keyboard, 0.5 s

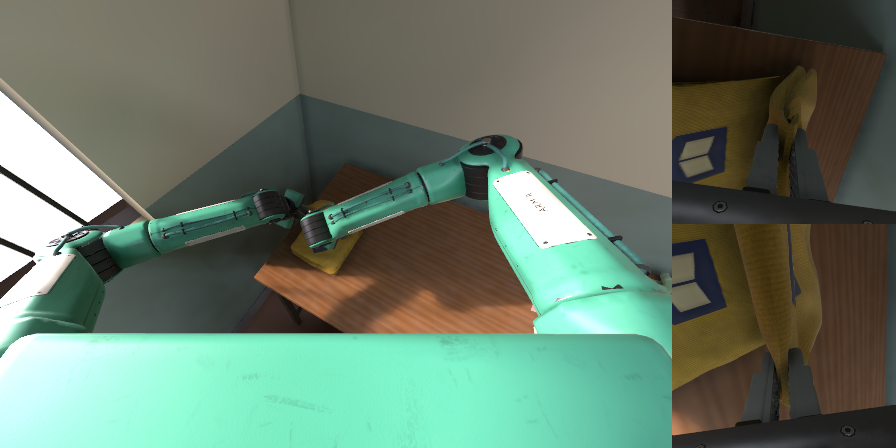R 19 612 420, 30 78 56, 37 -63 68, 8. L -110 611 491, 30 77 56, 37 -64 68, 9. Base. Head 0 54. Camera 1537, 0 81 58, 100 0 0

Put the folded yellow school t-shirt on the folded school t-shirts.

R> a13 f26 s24 i3 l2 x1 L> a13 f27 s25 i3 l2 x3
